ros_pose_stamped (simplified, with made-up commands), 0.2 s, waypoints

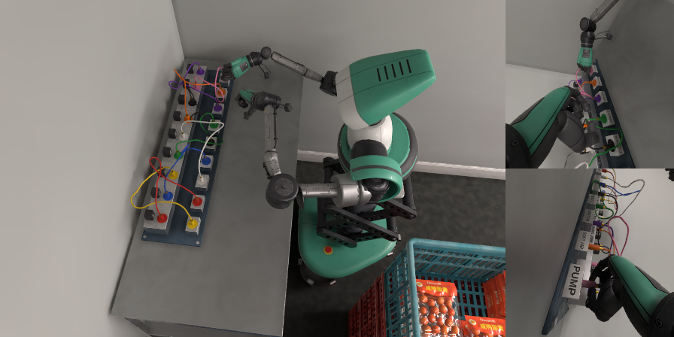R 643 -437 53, 88 -18 -43, 29 94 20, 0, tips 12 37 105, 18 59 108, 6 45 63, -10 43 56, -22 42 51. L 512 -126 176, 50 10 -86, -20 98 -1, 11, tips 17 -29 106, 18 -65 108, 6 -44 74, -10 -40 66, -21 -39 59. Base. Camera 368 874 1412, 6 -51 -86, -100 -8 -2
right_pose: {position: {x: 0.6428, y: -0.4372, z: 0.0533}, orientation: {x: 0.178, y: 0.827, z: 0.007, w: 0.533}}
right_gripper: {position: 0.0003}
right_thumb: {thumb_x: 0.0118, thumb_y: 0.0367, thumb_z: 0.1046}
right_index: {index_x: 0.0182, index_y: 0.0589, index_z: 0.1078}
right_middle: {middle_x: 0.0064, middle_y: 0.0451, middle_z: 0.0625}
right_ring: {ring_x: -0.0098, ring_y: 0.0432, ring_z: 0.0557}
right_little: {little_x: -0.0219, little_y: 0.0424, little_z: 0.0505}
left_pose: {position: {x: 0.5120, y: -0.1259, z: 0.1763}, orientation: {x: -0.099, y: 0.960, z: 0.024, w: 0.263}}
left_gripper: {position: 0.0109}
left_thumb: {thumb_x: 0.0174, thumb_y: -0.0286, thumb_z: 0.1059}
left_index: {index_x: 0.0177, index_y: -0.0654, index_z: 0.1076}
left_middle: {middle_x: 0.0063, middle_y: -0.0436, middle_z: 0.0744}
left_ring: {ring_x: -0.0097, ring_y: -0.0400, ring_z: 0.0661}
left_little: {little_x: -0.0214, little_y: -0.0392, little_z: 0.0594}
base: {forward: 0.0000, left: 0.0000, turn_left: 0.000}

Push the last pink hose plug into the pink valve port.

right_pose: {position: {x: 0.6441, y: -0.4354, z: 0.0550}, orientation: {x: 0.142, y: 0.841, z: -0.051, w: 0.520}}
right_gripper: {position: 0.0009}
right_thumb: {thumb_x: 0.0219, thumb_y: 0.0623, thumb_z: 0.0867}
right_index: {index_x: 0.0253, index_y: 0.0307, index_z: 0.0868}
right_middle: {middle_x: 0.0064, middle_y: 0.0451, middle_z: 0.0622}
right_ring: {ring_x: -0.0099, ring_y: 0.0431, ring_z: 0.0556}
right_little: {little_x: -0.0222, little_y: 0.0425, little_z: 0.0499}
left_pose: {position: {x: 0.5151, y: -0.1274, z: 0.1756}, orientation: {x: -0.098, y: 0.960, z: 0.025, w: 0.262}}
left_gripper: {position: 0.0112}
left_thumb: {thumb_x: 0.0174, thumb_y: -0.0284, thumb_z: 0.1060}
left_index: {index_x: 0.0169, index_y: -0.0657, index_z: 0.1075}
left_middle: {middle_x: 0.0057, middle_y: -0.0439, middle_z: 0.0738}
left_ring: {ring_x: -0.0097, ring_y: -0.0401, ring_z: 0.0653}
left_little: {little_x: -0.0209, little_y: -0.0390, little_z: 0.0587}
base: {forward: 0.0002, left: -0.0002, turn_left: -0.001}
